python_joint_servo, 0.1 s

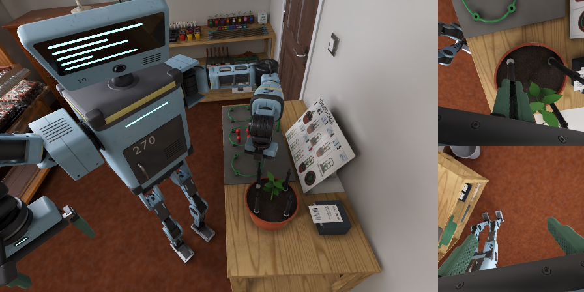R joints -8 136 29 94 134 -93 23, 380 -375 547, 1 0 -100, 0 -100 0, 110. L joints 98 50 -94 112 -90 88 -8, 408 233 266, -1 1 -100, 94 35 0, 7. Torso joints 521. Base. Camera 730 -242 973, -53 45 -72, 71 70 -9
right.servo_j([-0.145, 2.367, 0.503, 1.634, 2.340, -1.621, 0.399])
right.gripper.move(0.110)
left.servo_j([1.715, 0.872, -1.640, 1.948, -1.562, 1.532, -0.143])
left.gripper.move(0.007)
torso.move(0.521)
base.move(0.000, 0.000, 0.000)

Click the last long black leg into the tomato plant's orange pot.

right.servo_j([-0.144, 2.367, 0.503, 1.635, 2.340, -1.621, 0.400])
left.servo_j([1.707, 0.875, -1.643, 1.954, -1.574, 1.522, -0.139])
left.gripper.move(0.000)
